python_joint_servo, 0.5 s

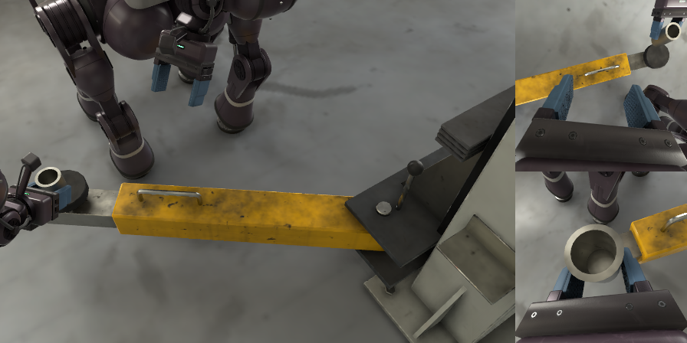R joints 77 55 -125 57 -1 51 -4, 340 -382 285, -56 60 -58, 73 69 0, 51. L joints 60 28 -71 116 -1 -66 31, 418 -97 491, 28 -50 -82, -87 -50 1, 72. Torso joints 9. Camera 1057 -326 1109, -51 33 -79, 54 84 0
right.servo_j([1.337, 0.955, -2.183, 1.002, -0.016, 0.898, -0.062])
right.gripper.move(0.051)
left.servo_j([1.045, 0.496, -1.238, 2.017, -0.023, -1.151, 0.545])
left.gripper.move(0.072)
torso.move(0.009)

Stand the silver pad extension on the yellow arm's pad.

right.servo_j([1.275, 0.935, -2.173, 0.909, -0.030, 0.950, -0.110])
right.gripper.move(0.041)
left.servo_j([1.044, 0.496, -1.238, 2.017, -0.024, -1.151, 0.546])
